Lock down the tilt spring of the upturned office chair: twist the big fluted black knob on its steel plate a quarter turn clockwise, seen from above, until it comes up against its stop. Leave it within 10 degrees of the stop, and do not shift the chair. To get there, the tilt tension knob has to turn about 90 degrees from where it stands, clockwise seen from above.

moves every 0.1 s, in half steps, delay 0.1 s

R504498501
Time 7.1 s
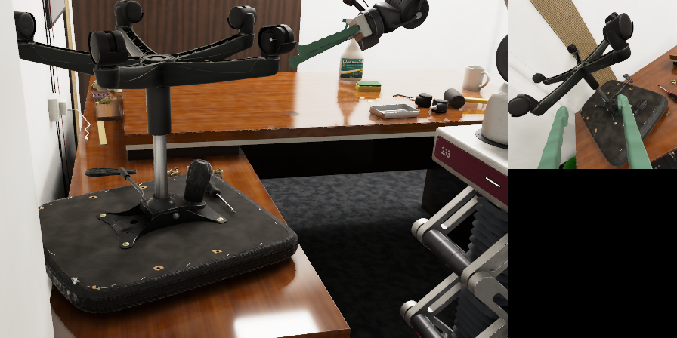C522 R525555545411539476492539592096e618450545

R502500502
R503510496501496496500
R500526488499490492500
R499544480500486486500e454522528
R500562472501482480500e449528536
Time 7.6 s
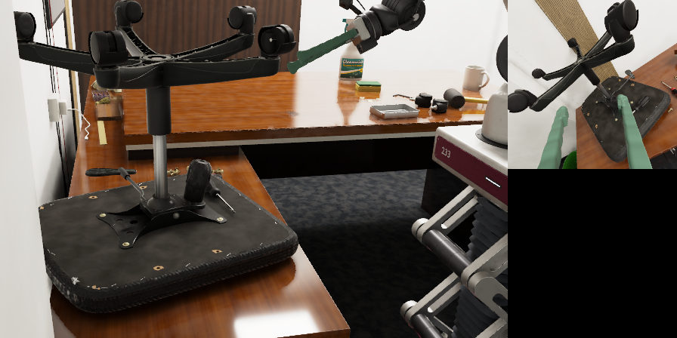C522 R524559542414543471489539591096e616450546

R502574468503476476500e442534543
R504582466506472473500e435542550
R506588471508470473500e432550556
R505592474509470475500e431558562
R501592480513470478500e433568564
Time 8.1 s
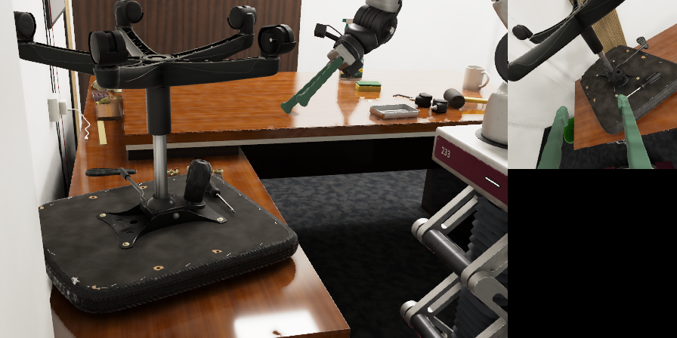C522 R524581534436562455476540589096e605458558

R493588489516472482500e435574568
R482580502518476488500e439578567
R470572510519480494500e443584565
R459562517520484501500e450586560
R448550523522490505500e454586555
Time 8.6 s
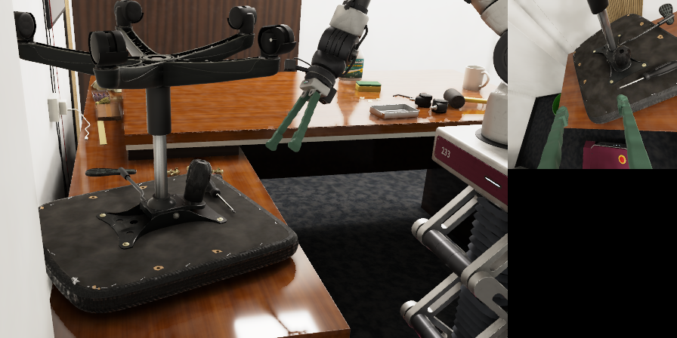C522 R518604533455576453460530587096e594475577

R438540530519496511500e458586547
R433528534516500514500e461578535
R437520534516502514500e465570524
R441510535514506516500e467562518
R454504530510506513500e470552510
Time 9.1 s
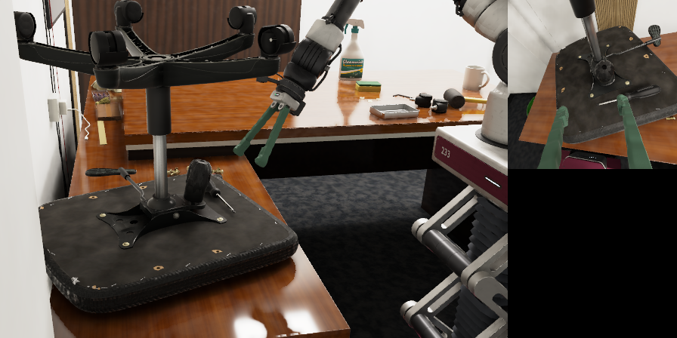C522 R500612542449578464455511589096e591494592

R462500525509506511500e471542504
R478500517505504507500e471530494
R493500505501502504500e469518488
Re470508482
hold
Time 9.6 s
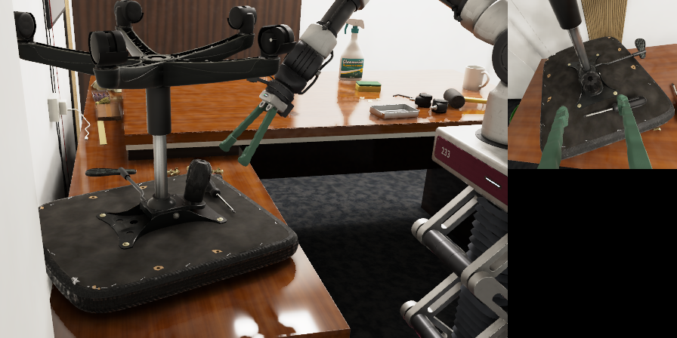C522 R492613546442576470458504591096e591502598

hold
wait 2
R506500499
R508500499
hold
hold
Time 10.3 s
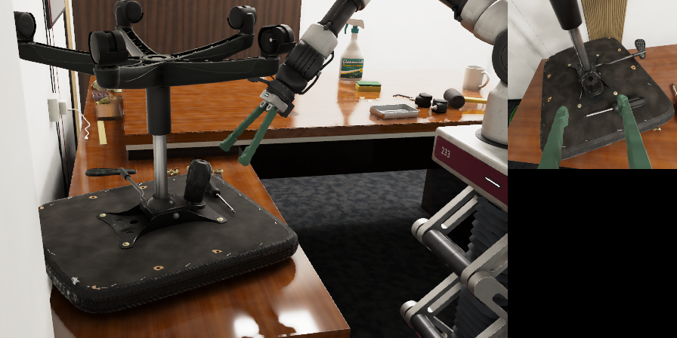C522 R493612546442576470458504591096e592503598

R506502499
hold
R502502500500498502500
R482512502501488506500
R462522501503476508500
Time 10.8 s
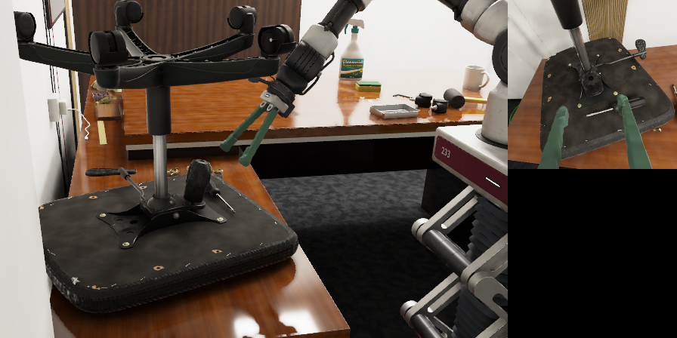C522 R492613546442575469457503590096e592503599

R451524491503470510500
R452522484502470512500
R458522478500470512500
R463522473501470510500
R466522469501472510500
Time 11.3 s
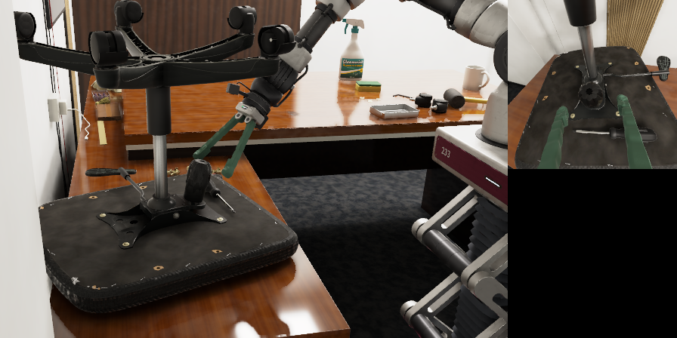C522 R479620543445570455433496575096e579508591

R470520468501474510500
R481514477501484506500
R492508487
R499500494500500502500
hold
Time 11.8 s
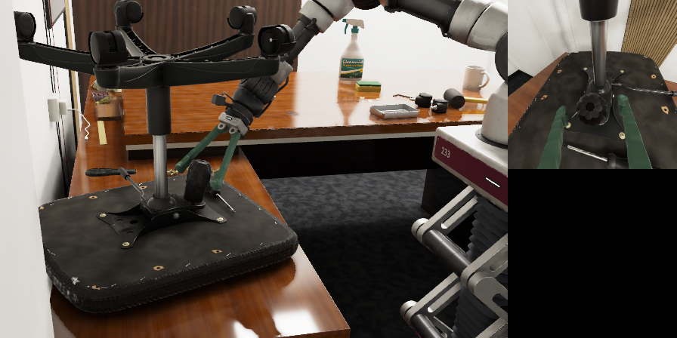C522 R472624537450568447423492563096e570515584

hold
hold
hold
R504500501
R502500500
hold
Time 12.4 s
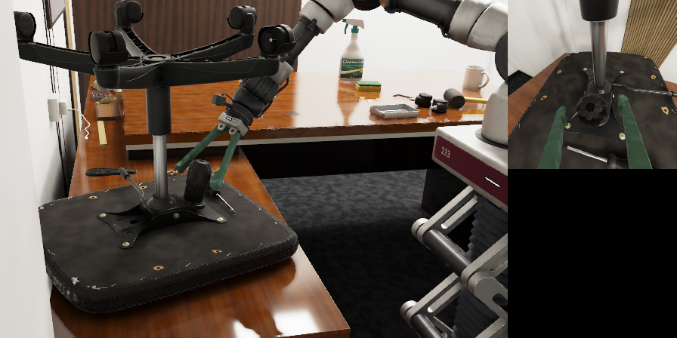C522 R472624537449568447423492563096e570516585

R504498503
hold
hold
hold
R502498500500500500460
R502498500500500500460
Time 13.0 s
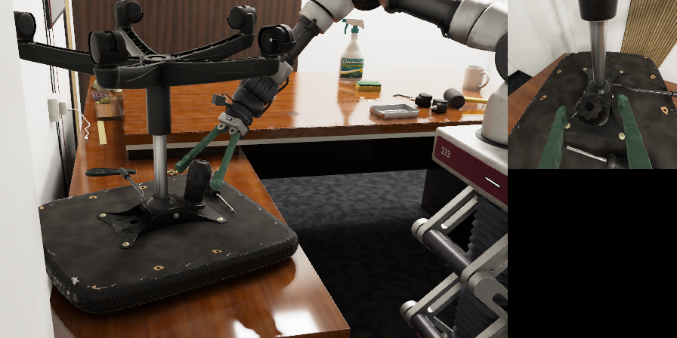C522 R472624537449568447423492563096e570516585

R504498499500500500460
R504500501500500500460
R502498502500502500490
R502498502500502500490
R502498502498506500490
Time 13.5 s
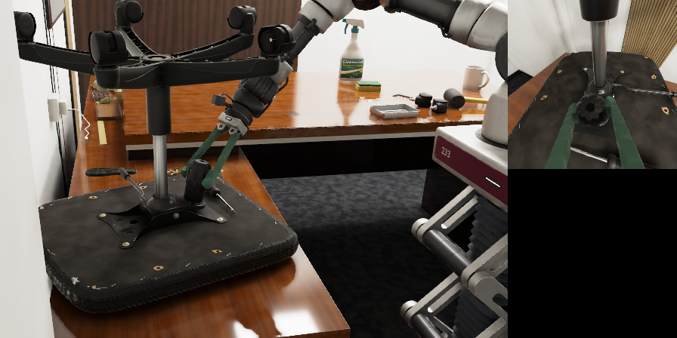C522 R472624537450568447423492563052e570515584

R503498504496512499500
R503498506494522497500
R503498506492532497500
R503498508491538495500
R503500506491538495500
